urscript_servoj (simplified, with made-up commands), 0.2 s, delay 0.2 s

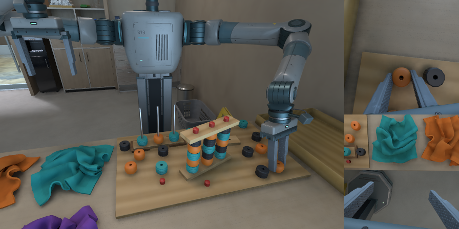R joints 104 68 -77 126 -70 107 -118, 434 -357 313, 0 0 -100, 0 -100 0, 128. L joints 97 53 -121 96 -104 58 -109, 666 414 31, 24 9 -97, 39 -92 1, 41. Torso joints 693. Base. Camera 1102 -14 495, -87 10 -48, 11 99 2
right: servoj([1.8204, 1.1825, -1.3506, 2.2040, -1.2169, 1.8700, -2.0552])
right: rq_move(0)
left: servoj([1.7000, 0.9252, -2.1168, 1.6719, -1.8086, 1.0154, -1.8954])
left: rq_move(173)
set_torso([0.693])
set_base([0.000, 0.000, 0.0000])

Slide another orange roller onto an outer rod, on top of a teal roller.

right: servoj([1.8213, 1.1829, -1.3500, 2.2036, -1.2157, 1.8710, -2.0557])
left: servoj([1.8149, 0.9239, -2.1007, 1.7486, -1.7447, 1.1175, -1.8804])
left: rq_move(252)
set_base([0.000, 0.000, -0.0003])
